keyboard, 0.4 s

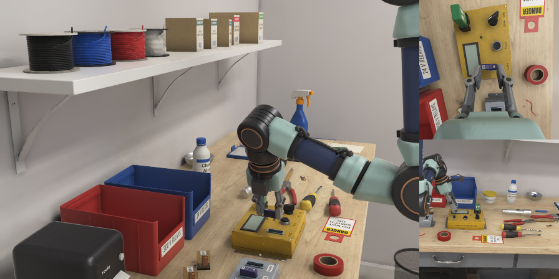R 134 416 956, 15 91 39, 90 4 -43, 31. Base. Camera 517, 0 26 97, 100 0 0

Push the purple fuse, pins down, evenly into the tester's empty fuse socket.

> d8 f14 s13 i3 q4 l3 x31
